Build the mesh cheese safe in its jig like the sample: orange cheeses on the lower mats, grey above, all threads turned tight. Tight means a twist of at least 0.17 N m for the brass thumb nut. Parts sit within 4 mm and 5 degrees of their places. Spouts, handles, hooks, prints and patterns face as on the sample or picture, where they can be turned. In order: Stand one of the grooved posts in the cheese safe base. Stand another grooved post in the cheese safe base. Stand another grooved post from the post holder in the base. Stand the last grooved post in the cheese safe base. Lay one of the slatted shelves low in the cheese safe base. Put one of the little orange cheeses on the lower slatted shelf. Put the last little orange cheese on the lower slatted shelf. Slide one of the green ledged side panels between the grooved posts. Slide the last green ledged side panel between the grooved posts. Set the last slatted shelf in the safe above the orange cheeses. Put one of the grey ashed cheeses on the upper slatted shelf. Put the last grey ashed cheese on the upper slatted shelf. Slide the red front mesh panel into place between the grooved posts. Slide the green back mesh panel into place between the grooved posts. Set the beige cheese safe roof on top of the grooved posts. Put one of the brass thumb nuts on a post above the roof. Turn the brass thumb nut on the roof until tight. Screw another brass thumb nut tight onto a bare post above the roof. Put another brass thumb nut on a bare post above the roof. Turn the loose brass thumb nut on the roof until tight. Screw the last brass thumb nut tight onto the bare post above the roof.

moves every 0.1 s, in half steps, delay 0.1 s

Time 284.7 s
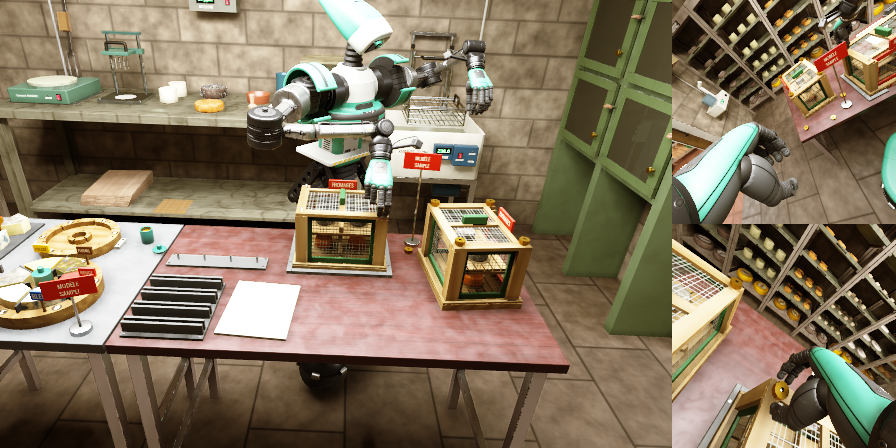C528 R538639539500600500494500400034t515522625i524572625m506572626r490540565l478540558e455586548 L624594658500600501487499599031t515476624i521430625m504430625r487429622l472427609e601582753

Rl500499501
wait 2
R500490500t500496500i500504500m500504500l501500500
R500478500t500495500i500505500m500505500
R500458498i500504500e498478498
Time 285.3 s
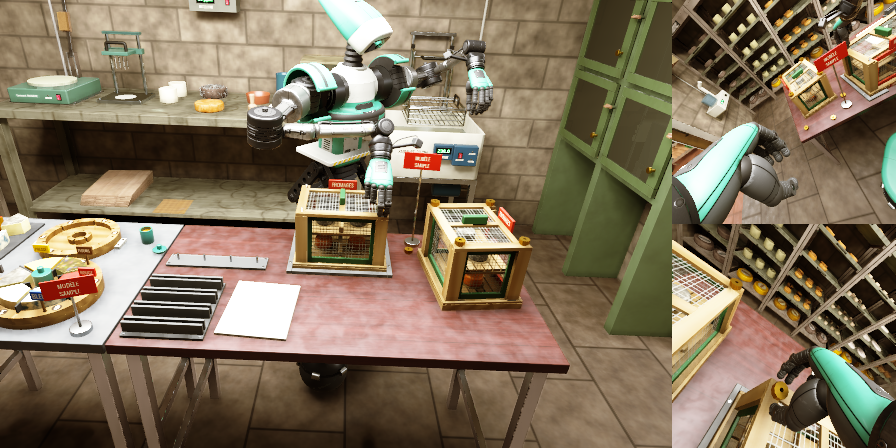C528 R538637539500600500494500400040t515519624i524575625m506575626r490540566l479539559e455585548 L624594658500600501487499599031t515476624i521430625m504430625r487429622l472427609e601582753

R500442500e500476498
R500432500
R500434500
R502448500
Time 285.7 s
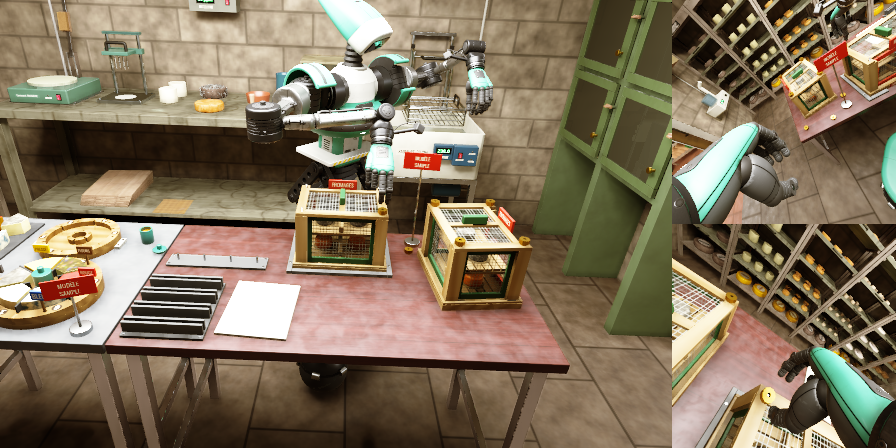C528 R538623539500600500494500400044t515518624i524576625m506576626r490540566l479539559e455581548 L624594658500600501487499599031t515476624i521430625m504430625r487429622l472427609e601583753

R502466500
R500484500
hold
hold
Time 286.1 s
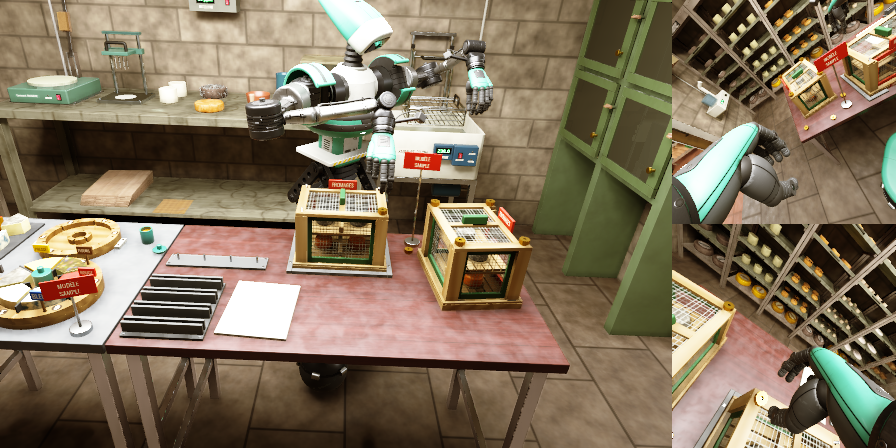C528 R538620539500600501494500400044t515518624i524576625m506576626r490540566l479539559e456580548 L624594658500600501487499599031t515476624i521430625m504430625r487429622l472427609e601583753

hold
B500502498
B499507493
B497515485
B495523477
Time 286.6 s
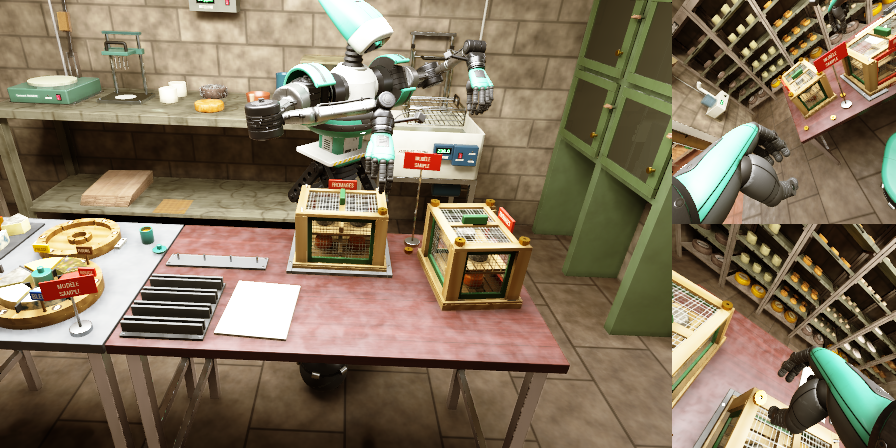C528 R537621540500600501492501400044t515518624i524576625m506576626r490540566l479539559e455580551 L625594657500600501489499599031t515476624i521430625m504430625r487429622l472427609e605583754

B494530469
B494537462
B493543456
B493547452
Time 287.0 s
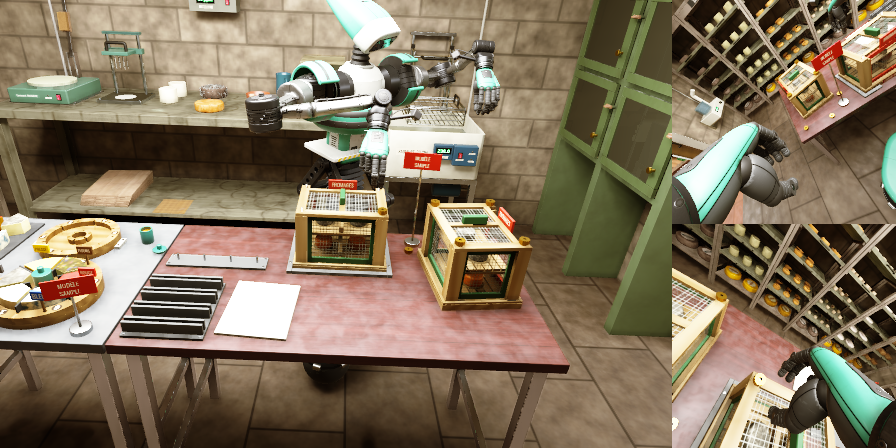C528 R533620551500600501482501402044t515518624i524576625m506576626r490540566l479539559e453580569 L633594658500600501499499600031t515476624i521430625m504430625r487429622l472427609e622582756

B492550448
B492552446
B491554445
B492553446
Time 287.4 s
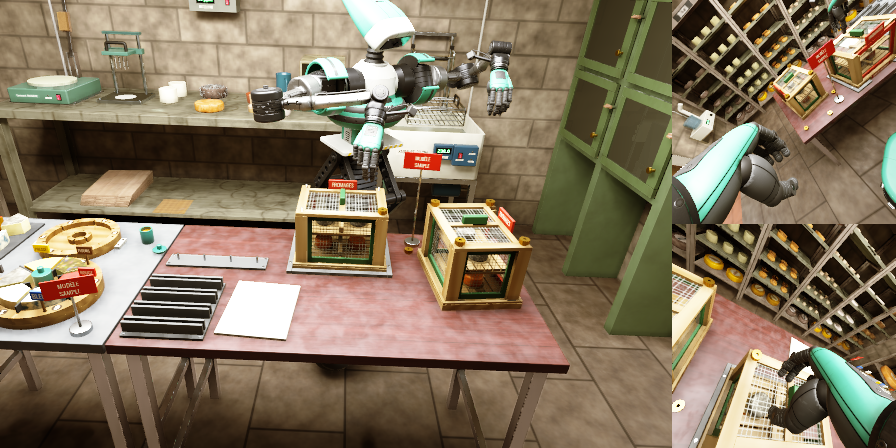C528 R529620565500600501468501405044t515518624i524576625m506576626r490540566l479539559e453580596 L644594657500600501514499599031t515476624i521430625m504430625r487429622l472427609e648582755

B492551448
B493547452
B493543456
B494537461
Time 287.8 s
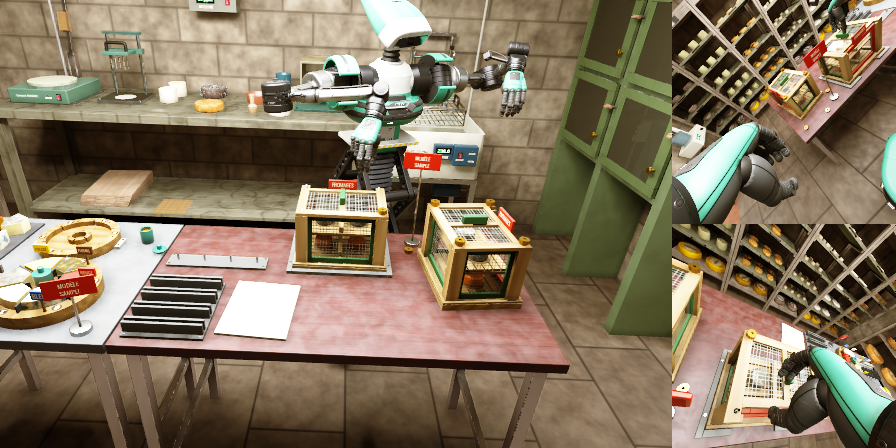C528 R529620581500600500454500411044t515518624i524576625m506576626r490540566l479539559e457580620 L656594654500600501529500596031t515476624i521430625m504430625r487429622l472427609e672582751

B494531468
B496523476
B497516484
B499507492
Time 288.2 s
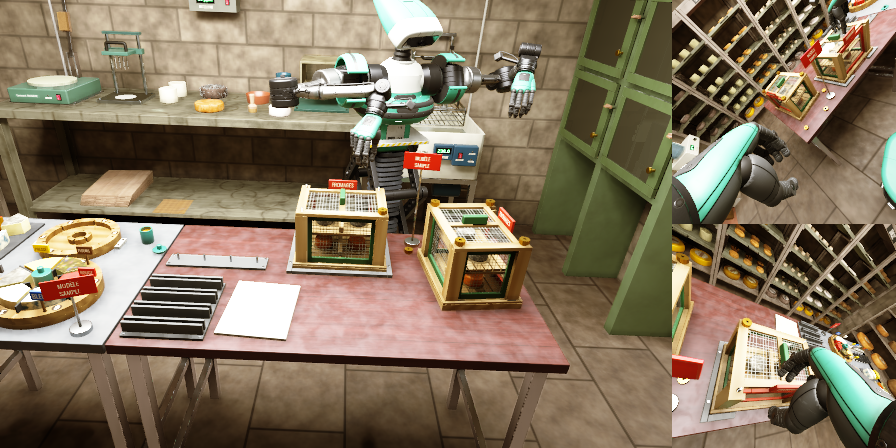C528 R529620587500600500448500414044t515518624i524576625m506576626r490540566l479539559e460580633 L661594653500600500535500594031t515476624i521430625m504430625r487429622l472427609e684582747

hold
hold
hold
hold
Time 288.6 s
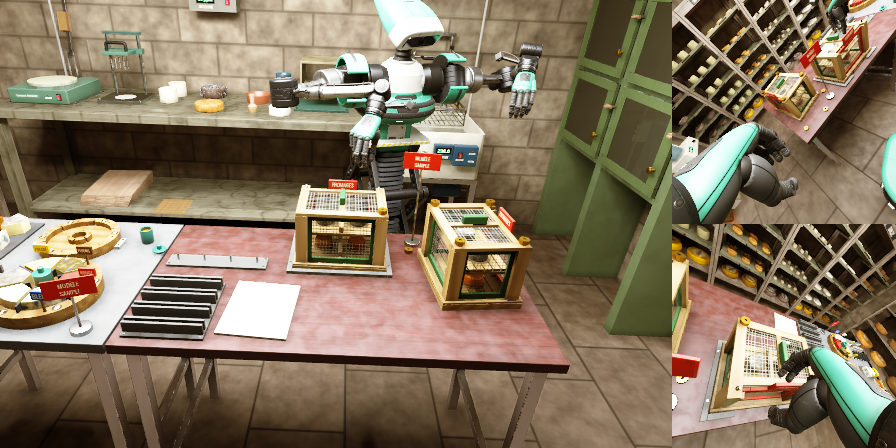C528 R528621587500600501448501414044t515518624i524576625m506576626r490540566l479539559e460580633 L660594652500600501535499594031t515476624i521430625m504430625r487429622l472427609e684583747

hold
hold
hold
hold
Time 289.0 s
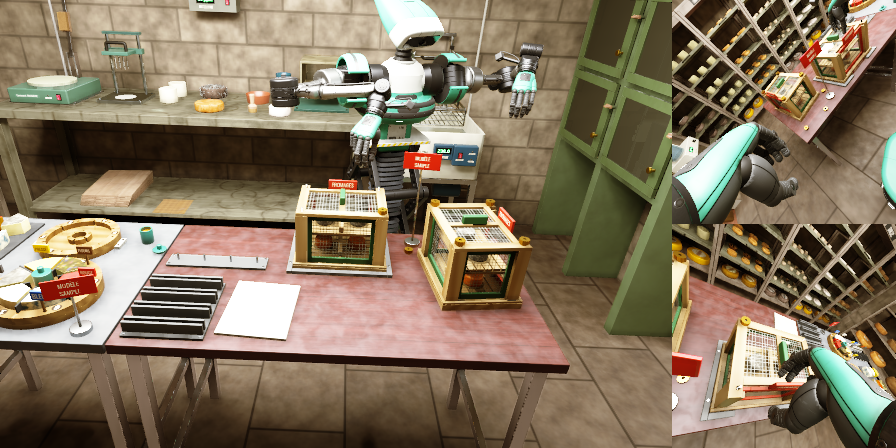C528 R528620587500600501448500414044t515518624i524576625m506576626r490540566l479539559e460580633 L660594652500600501535499594031t515476624i521430625m504430625r487429622l472427609e684583747

R503504504500496500500
R510508510498492500500
R523514522496486503500
R535520532494480503500
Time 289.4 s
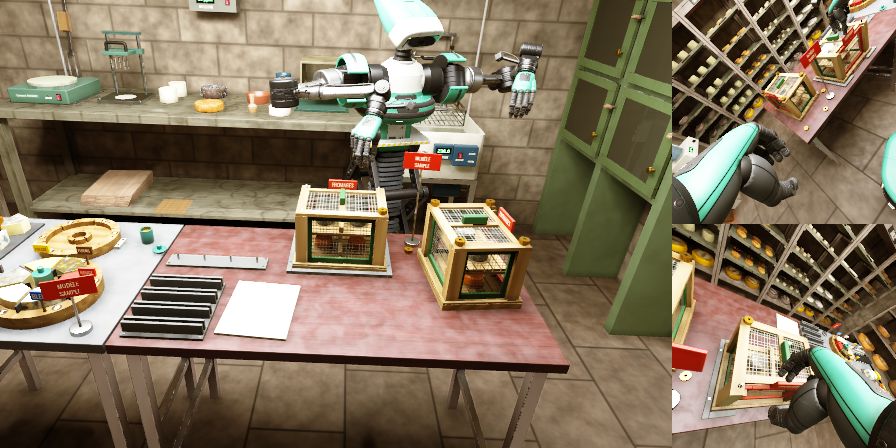C528 R530622589499600499453499412044t515518624i524576625m506576626r490540566l479539559e460580633 L660594652500600501535499594031t515476624i521430625m504430625r487429622l472427609e684583747

R545530542493472503500
R550536548492466501500
R556540548492464501500
R560542548492462501500
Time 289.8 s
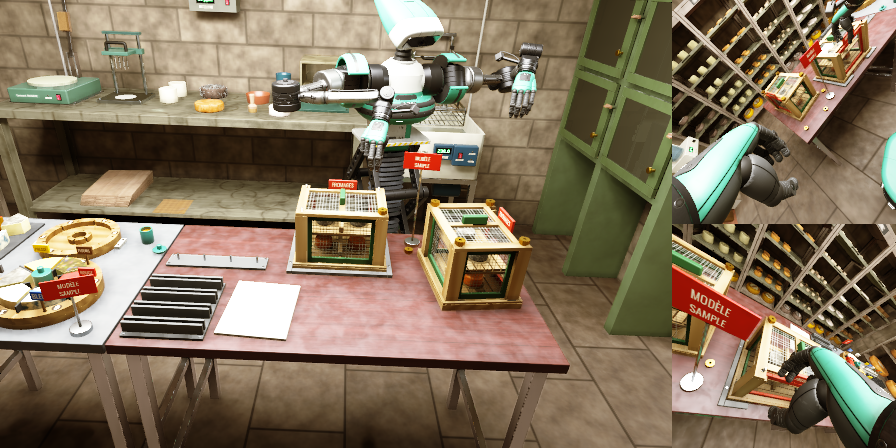C528 R540629598498600494473493404044t515518624i524576625m506576626r490540566l479539559e462584631 L660594652500600501535499594031t515476624i521430625m504430625r487429622l472427609e684583747

R565548543494462501500
R567552534496462501500e530520476
R573558521498462498500e538522475
R577562510500464498500e542526474
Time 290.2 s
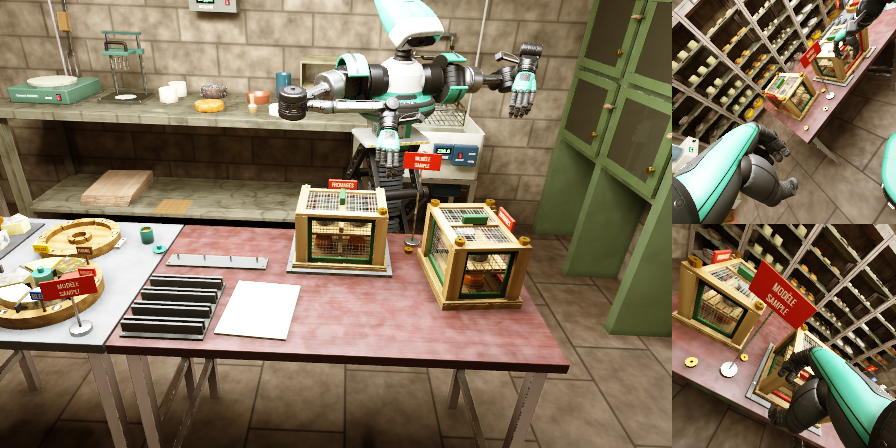C528 R556641605500599490503490401044t515518624i524576625m506576626r490540566l479539559e469588626 L660594652500600501535499594031t515476624i521430625m504430625r487429622l472427609e684583747

R582568501504466499500e548530473
R582570493506466501500e552528474
R585570484508468500500e554528475
R584572480508468500500e557528477
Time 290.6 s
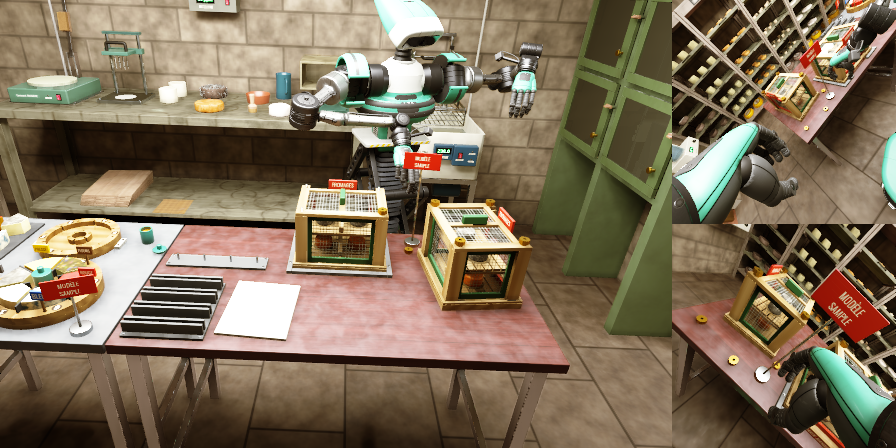C528 R570653604501600494523494403044t515518624i524576625m506576626r490540566l479539559e480594621 L660594652500600501535499594031t515476624i521430625m504430625r487429622l472427609e684582747

R581572477508470500500e559528481
R576574469506472501500e558528485
R568570459504476501500e555526490
R556570453504482499500e550522493
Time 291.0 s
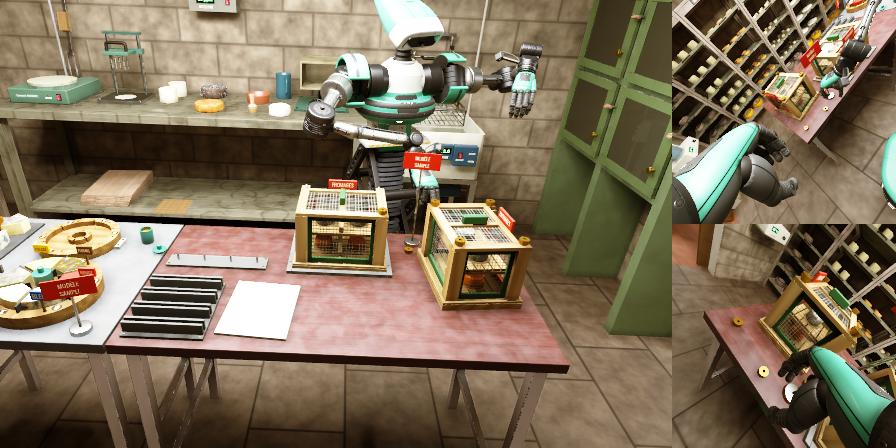C528 R586668599500600499542499409044t515518624i524576625m506576626r490540566l479539559e492600617 L660594652500600501535499594031t515476624i521430625m504430625r487429622l472427609e684582747

R539562448504488499500
R525550448502492500500
R513534459
R505520473
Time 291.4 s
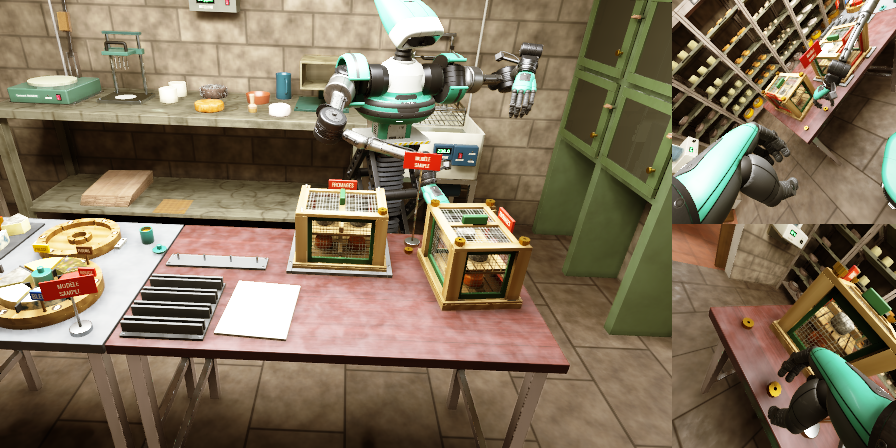C528 R592679589499600501548501412044t515518624i524576625m506576626r490540566l479539559e499603617 L660594652500600501535499594031t515476624i521430625m504430625r487429622l472427609e684582747

R499508486
R499502494
hold
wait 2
R500512500
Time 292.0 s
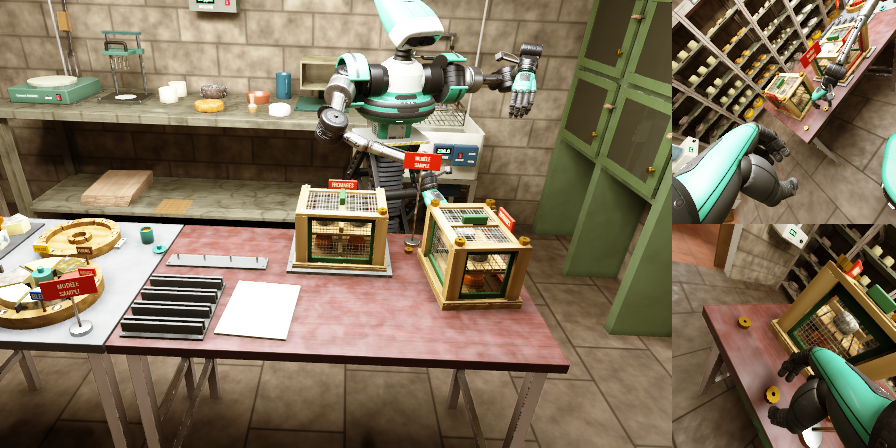C528 R592680588500600500548500412044t515518624i524576625m506576626r490540566l479539559e500603617 L660594652500600501535499594031t515476624i521430625m504430625r487429622l472427609e684582747

R500524502
R498532502
R500528500
R500520500
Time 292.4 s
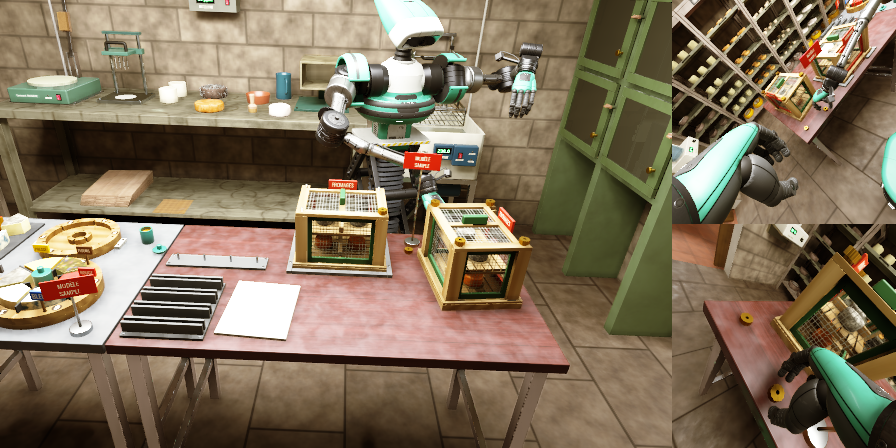C528 R592685588500600500548500412044t515518624i524576625m506576626r490540566l479539559e501606618 L660594652500600501535499594031t515476624i521430625m504430625r487429622l472427609e684582747

hold
hold
hold
hold
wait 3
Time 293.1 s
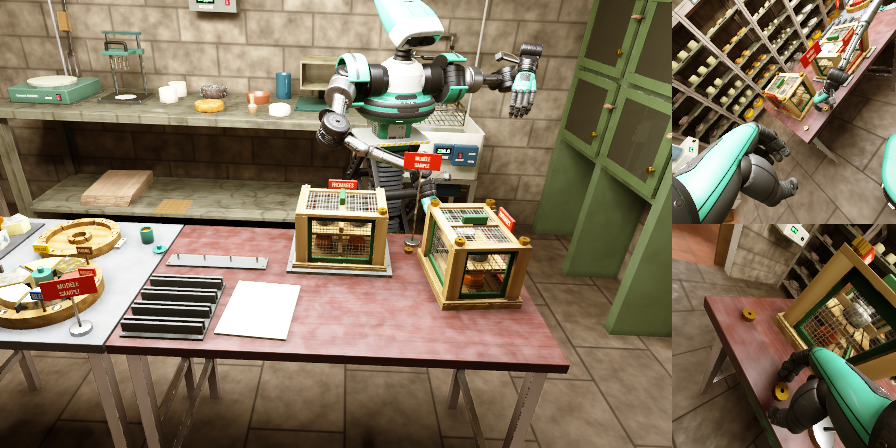C528 R592686588500600500548500412044t515518624i524576625m506576626r490540566l479539559e501607618 L660594652500600501535499594031t515476624i521430625m504430625r487429622l472427609e684582747

Rt500507500i500494500m500494500
Rt500513500i500489500m500488500
Rt500513500i500488500m500487500
Rt500503499i500498499m500498499
Rt501506498i500498499m500498498r500500498l500500499
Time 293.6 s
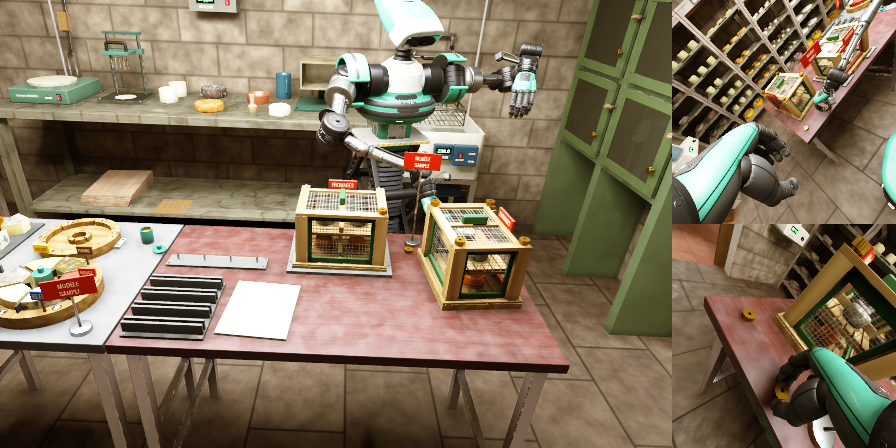C528 R592686588500600500548500412023t515528625i524566625m506566626r490540566l479539559e501607618 L660594652500600501535499594031t515476624i521430625m504430625r487429622l472427609e684582747

Rt501511496i499496498m500496497r500500497l500500497
R498496502t501513497i499494499m500494498
R499490506i499494499r500500497l501500497
R497478515t501508498i499495499r500500497
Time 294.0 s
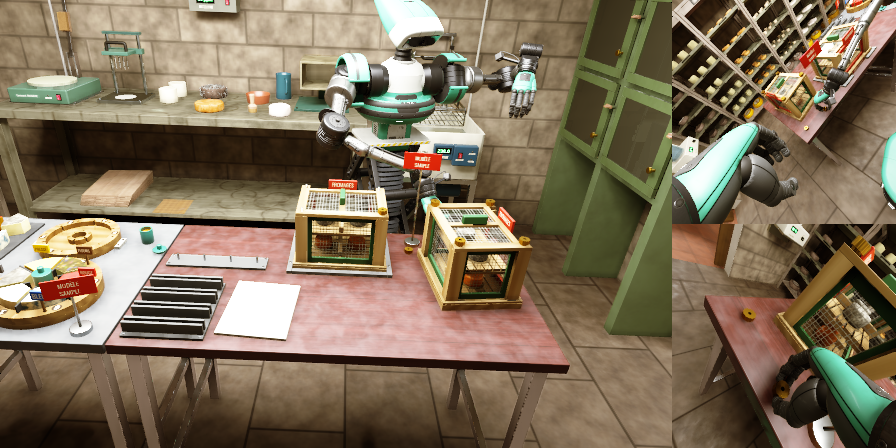C528 R592686589500600500548500412020t515531624i524566625m506566625r490540563l479540556e500607618 L660594652500600501535499594031t515476624i521430625m504430625r487429622l472427609e684582747

R493462526500498500500t501506499i499496499m500496499l501501498e483480495
R483446538r500500497l500500498e469472496
R468434547502498502500t501508498i500495499l500500498e455466498
R450428548504496501500t501510497m500495499r500501497l500500498e438462506
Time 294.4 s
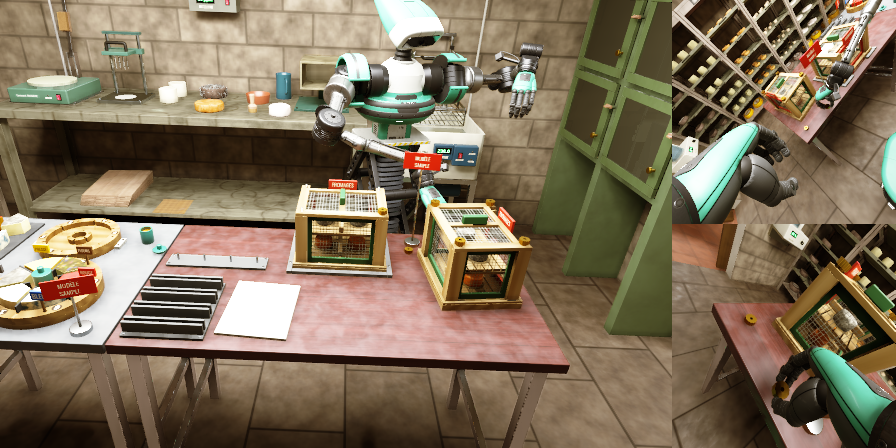C528 R589676596500600500549500413020t515530624i523565625m506565625r490540559l479540553e495602618 L660594652500600501535499594031t515476624i521430625m504430625r487429622l472427609e684582747

R431428546505496503500t501511496i499494498m500495498l500501498e423458512
R416430538505494503500e411452523
R406432530507494503500t501512497i499493499m500493498r499501499l500501499
R402432521507492505500i499493499l500501499
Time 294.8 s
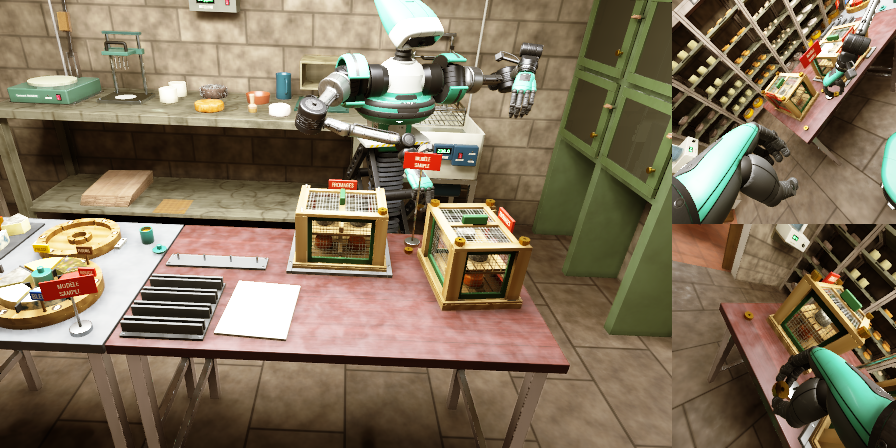C528 R573662603499600503552503414019t515531623i523565625m506565625r490541557l478541552e477593622 L660594652500600501535499594031t515476624i521430625m504430625r487429622l472427609e684583747

R399434517507492505500
R398434511505492503500r500501499
R397434503505492503500
R397434495505490503500
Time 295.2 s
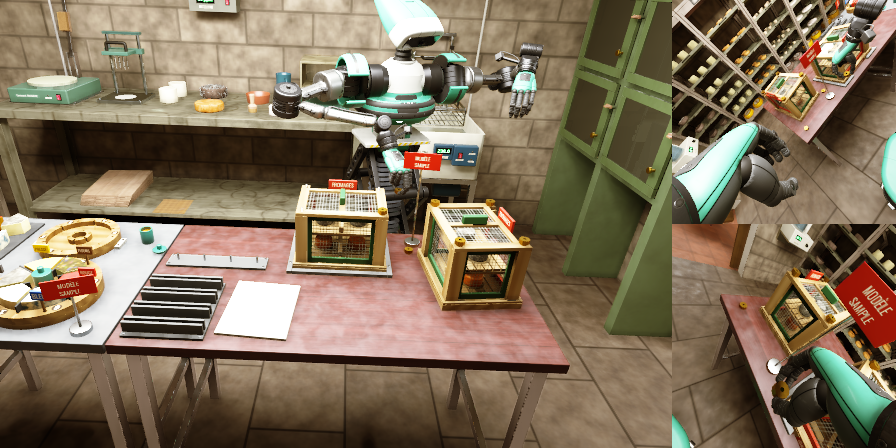C528 R553649606496600506556507417019t515530624i523565625m506565625r490542556l478542551e457584636 L660594652500600501535499594031t515476624i521430625m504430625r487429622l472427609e684583747

R398434489502490502500
R397436483502488502500
R396436477502488502500
R399438470502488500500
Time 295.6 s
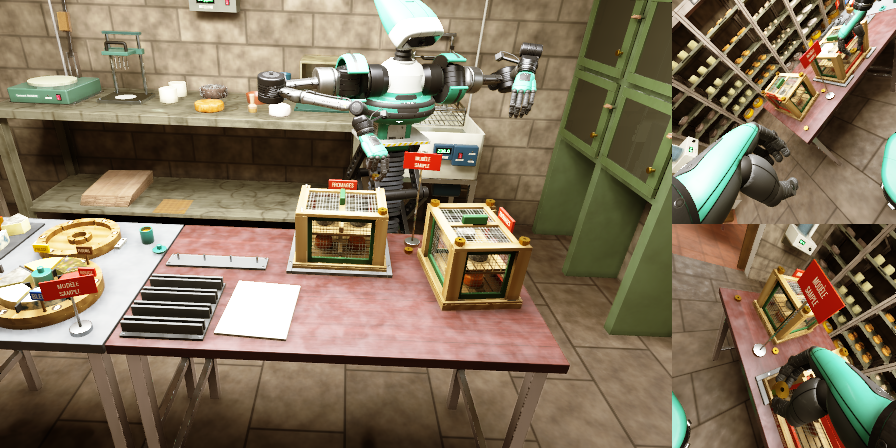C528 R532636603495600507562509422019t515530624i523565625m506565625r490542556l478542551e444580657 L660594652500600501535499594031t515476624i521430625m504430625r487429622l472427609e684583747

R400442464500488500500
R404450453500490500500
R408460442498490500500
R415472428498490498500
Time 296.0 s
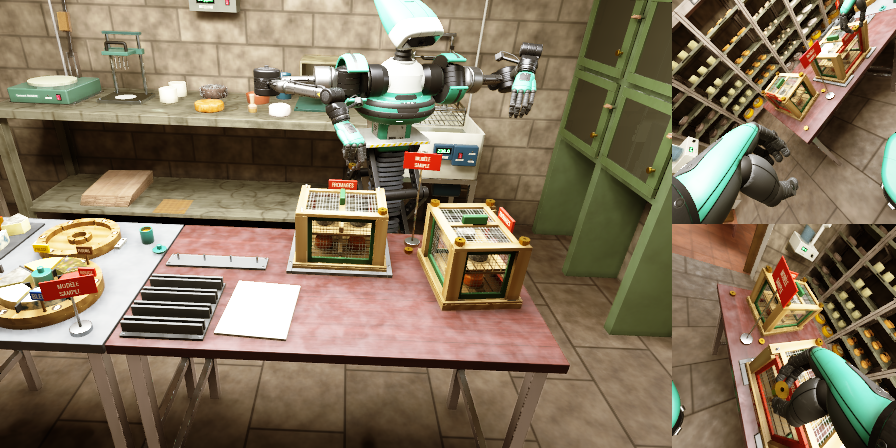C528 R513626594495600506568508427019t515530624i523565625m506565625r490542556l478542551e440578669 L660594652500600501535499594031t515476624i521430625m504430625r487429622l472427609e684583747

R423484415498492498500
R431494405497494496500
R436502400495494497500
R440506395495494497500
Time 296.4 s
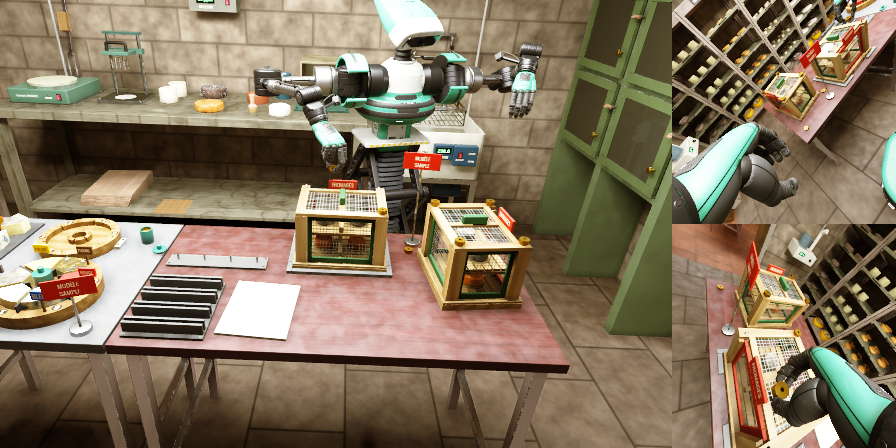C528 R497624572498600504572504431019t515530624i523565625m506565625r490542556l478542551e442578662 L660594652500600501535499594031t515476624i521430625m504430625r487429622l472427609e684583747

R442508395496494499500
R442512397496496499500
R445518401496496499500e534498431
R450522408496496499500e540496431
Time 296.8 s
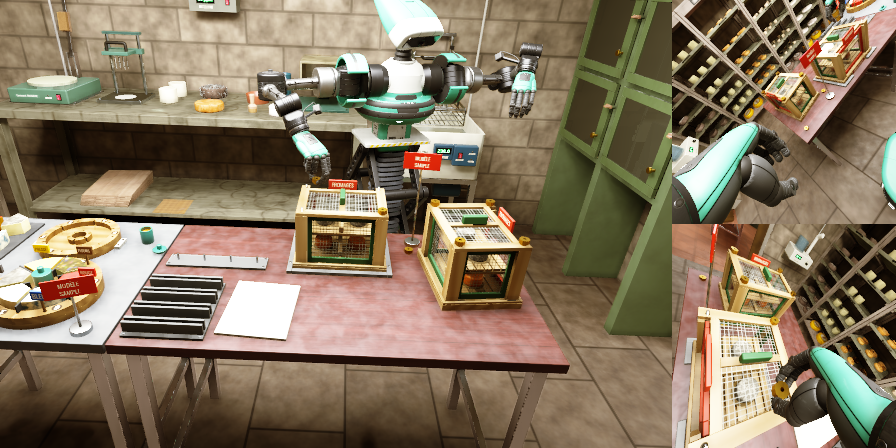C528 R486627552500600502574502433019t515530624i523565625m506565625r490542556l478542551e448579648 L660594652500600501535499594031t515476624i521430625m504430625r487429622l472427609e684583747

R459524420496498499500
R470526440
R480520461
R490512479498500500500t500513497r500501500
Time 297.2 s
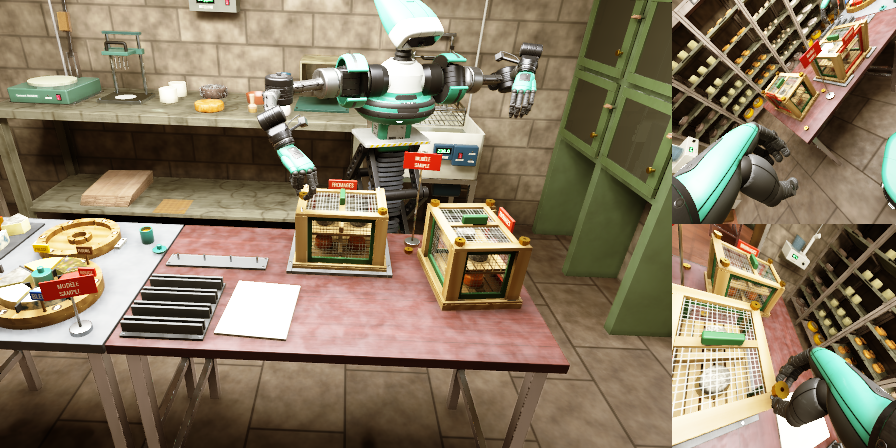C528 R481631541501600501575500434019t515530624i523565625m506565625r490542556l478542551e456579637 L660594652500600501535499594031t515476624i521430625m504430625r487429622l472427609e684583747

hold
hold
hold
hold
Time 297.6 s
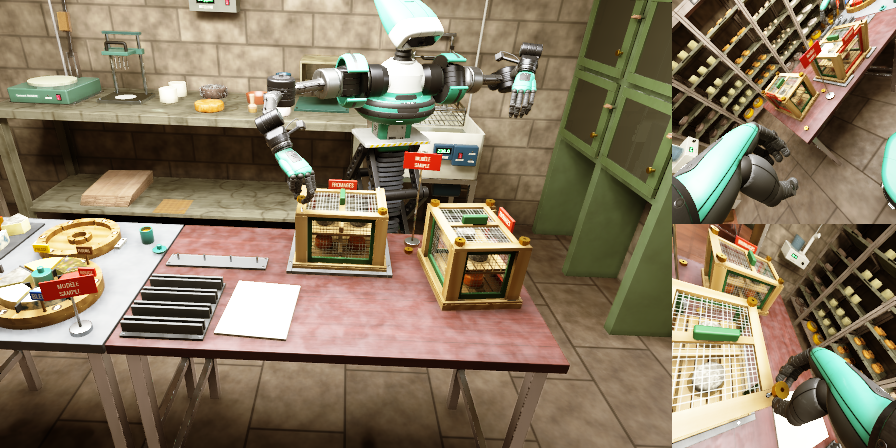C528 R480632540501600500575500434019t514530624i523565625m506565625r490543556l478542551e457580637 L660594652500600501535499594031t515476624i521430625m504430625r487429622l472427609e684583747

R500508500
R500516500
R500520502
R500516502
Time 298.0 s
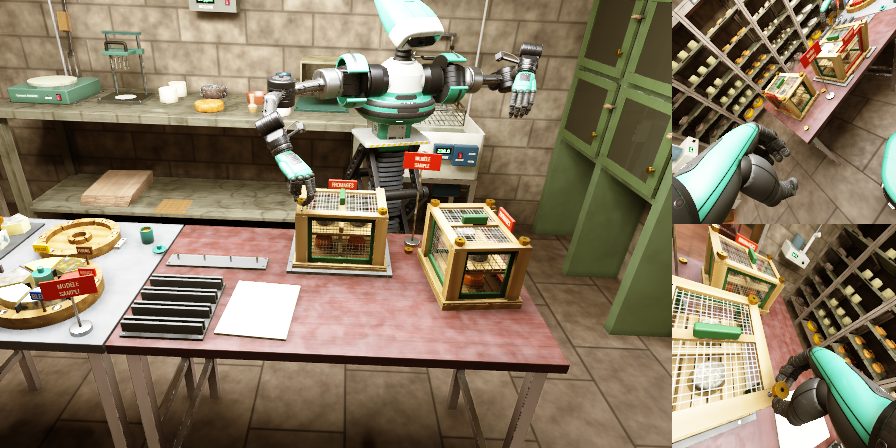C528 R480635540501600500575500434019t514530624i523565625m506565625r490543556l478542551e457581637 L660594652500600501535499594031t515476624i521430625m504430625r487429622l472427609e684583747

R500514502
R500510500
R500510500
R500510500
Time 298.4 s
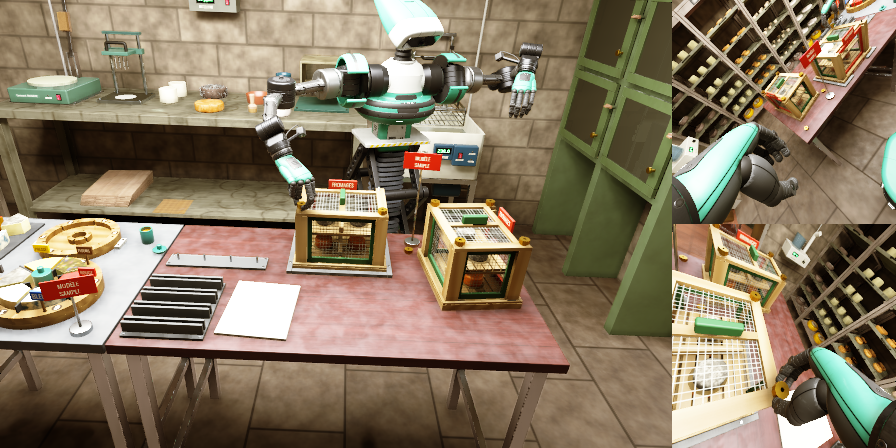C528 R480637540501600500575500434019t514530624i523565625m506565625r490543556l478542551e457581637 L660594652500600501535499594031t515476624i521430625m504430625r487429622l472427609e684583747

R500508500
hold
Rt502513496
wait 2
R501504486t501507498i500497499m500497499
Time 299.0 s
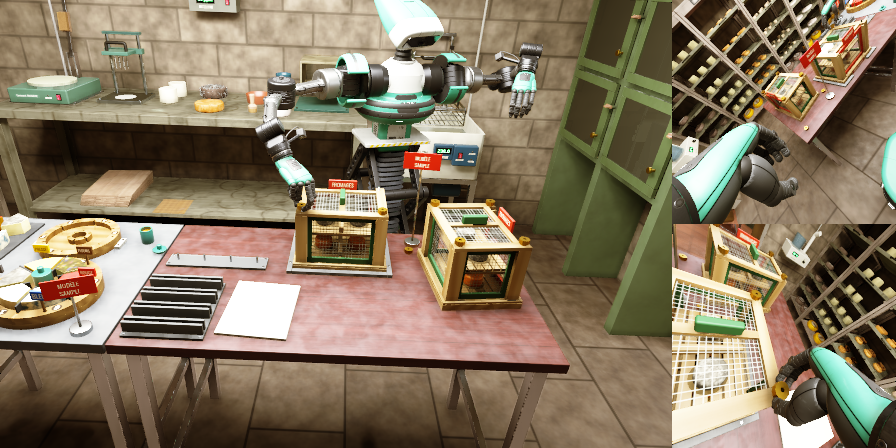C528 R480638540501600500575500434019t515530624i523564625m506564625r490543556l478542551e457582637 L660594652500600501535499594031t515476624i521430625m504430625r487429622l472427609e684583747

R506506477t499500500i500500501m500500501
R517506484t499500500i500501500m500502500
R531504502t498502500i500503500m500504501
R542504504t498504499i500503500m500504500
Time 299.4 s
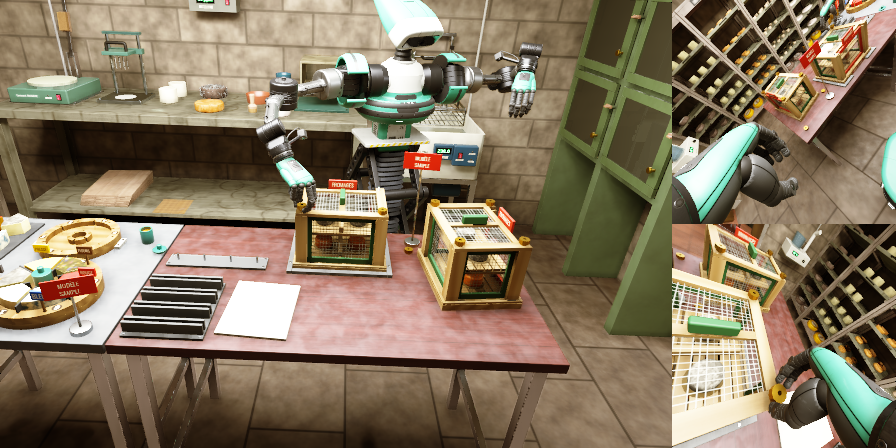C528 R482638539500600500575500433029t513521625i524565625m506565625r490543556l478542551e458582635 L660594653500600500535500594031t515476624i521430625m504430625r487429622l472427609e684583747

R548504495t501505499i500504500m500504500
R545504477t503503499i500506500m500506500r500498503l500499503
R529502462t502508498r500497504
R502504457t498509498r500498506l501498506
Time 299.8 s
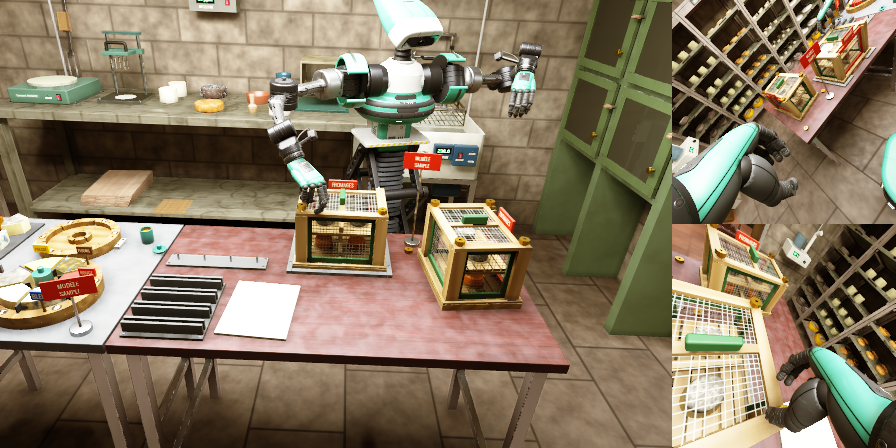C528 R490638535500600501575500434037t520520624i524572625m506572626r490540559l478541554e461582632 L661594653500600500535500594031t515476624i521430625m504430625r487429622l472427609e684583747

R477502466t495507498r500500504
R458502483r500500503l500500503
R451500501t495498500r500500502l500500502
R457502522t496495501r500500502l500500502e478492523
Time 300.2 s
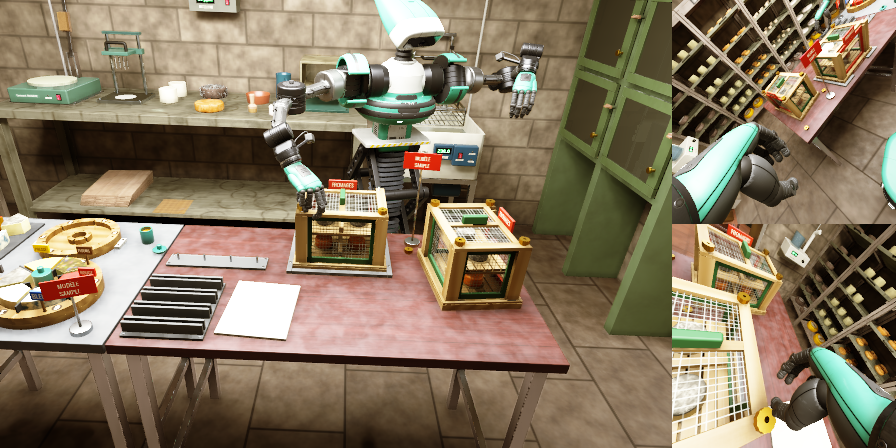C528 R484638532501600500575500434027t514530622i524572625m506572626r490540563l478540558e466583628 L660594652500600501535499594031t515476624i521430625m504430625r487429622l472427609e684583747

R474502537t498492502r500500502
R503500540t500492502r500500502
R527500534t502493502
R542498517t505495501
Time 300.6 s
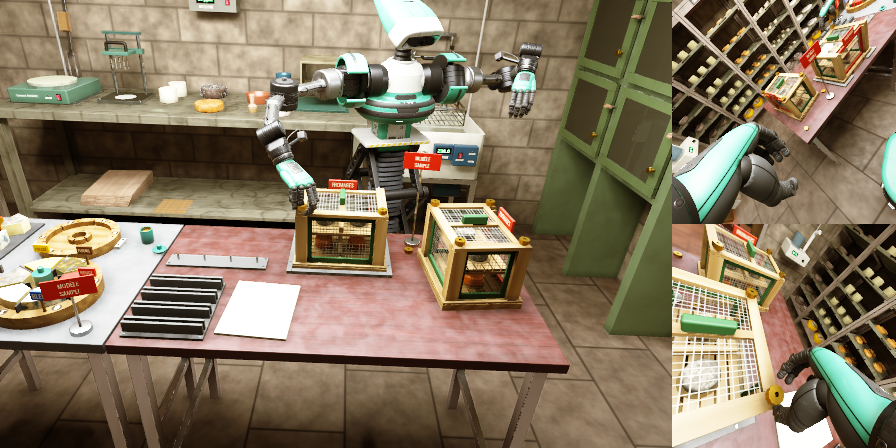C528 R482639539500600500575500434039t509519624i524572625m506572626r490540566l478540559e458582635 L660594652500600501535499594031t515476624i521430625m504430625r487429622l472427609e684582747

R547498499500500500500t506500500
R541500478t506504500
R526500463t504509500
R500500459t500510499
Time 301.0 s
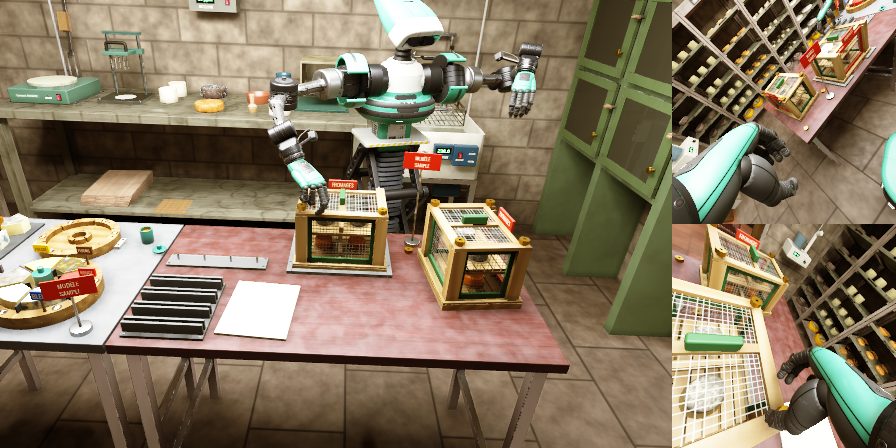C528 R490639535500600501575500434041t522516625i524572625m506572626r490540566l478540559e461582632 L660594653500600501535500594031t515476624i521430625m504430625r487429622l472427609e684582747

R475500466t496510499
R458500481t493506499
R449502499t491500500
R455504521t492494501
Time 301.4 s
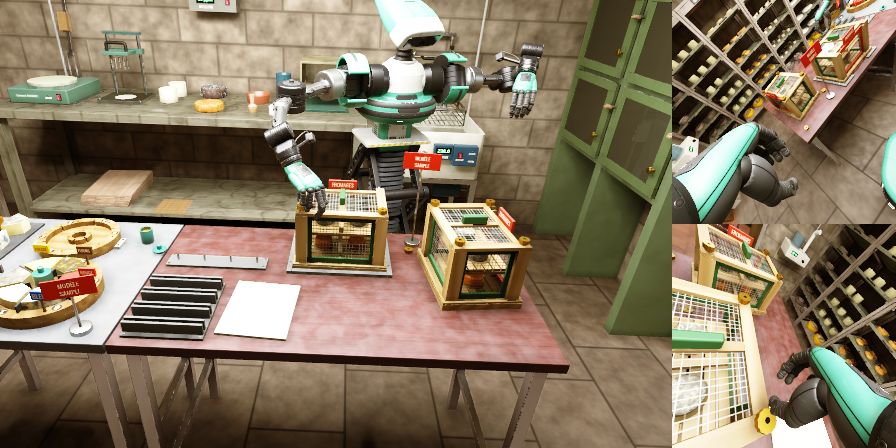C528 R485638532500600500575500434025t516532623i524572625m506572626r490540566l478540559e465583628 L661594652500600501535499594031t515476624i521430625m504430625r487429622l472427609e684582747

R472504536t495489502
R500500541t499488502
R524498532t502491501
R542498517t504494500
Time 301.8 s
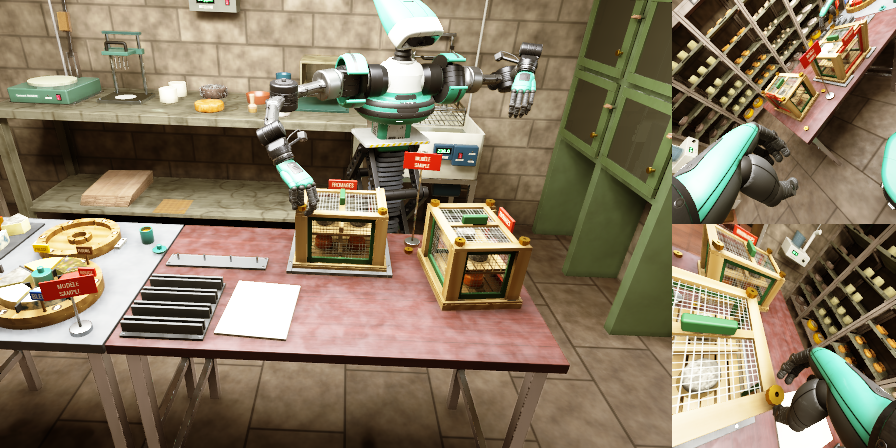C528 R483639539500600500575500434041t509517624i524572625m506572626r490540566l478540559e458582635 L660594652500600501535499594031t515476624i521430625m504430625r487429622l472427609e684582747

R547498499t506499500
R539498478t507504500e520494478
R524498463t505508500
R498498460t501511499
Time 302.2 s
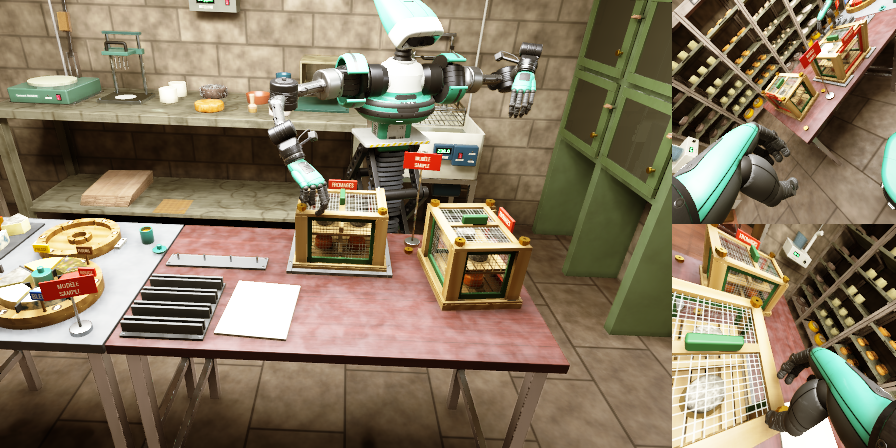C528 R490639537500600501575500434044t520513625i524572625m506572626r490540566l478540559e461582632 L660594653500600501535500594031t515476624i521430625m504430625r487429622l472427609e684583747

R477500466t496510499
R457500480t493508499
R449502497t491502500
R455504519t491496501
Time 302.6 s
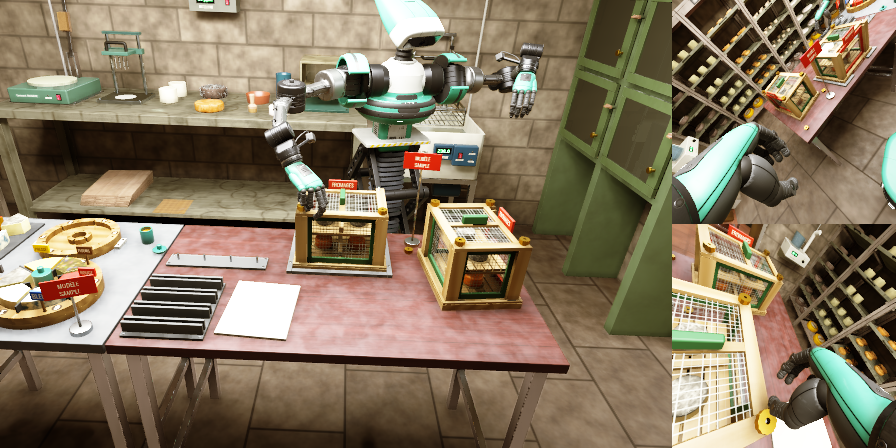C528 R485638532500600500575500434025t518532622i524572625m506572626r490540566l478540559e465582628 L661594652500600501535499594031t515476624i521430625m504430625r487429622l472427609e684582747

R470504536t493490502
R498502541t498488502
R523500534t502489502
R540498517t505493501
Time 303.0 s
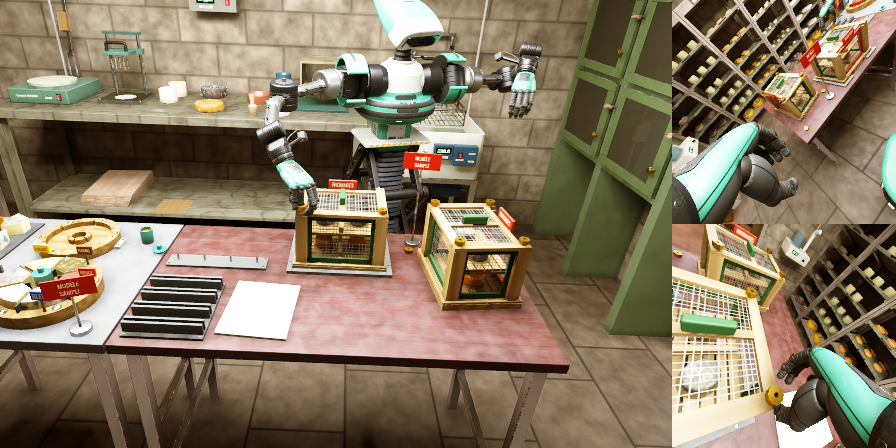C528 R483639539500600500575500434040t508517624i524572625m506572626r490540566l478540559e458582635 L660594652500600501535499594031t515476624i521430625m504430625r487429622l472427609e684583747

R547498499t507498501
R541500478t508503501
R526500463t506508500
R498500460t502511499
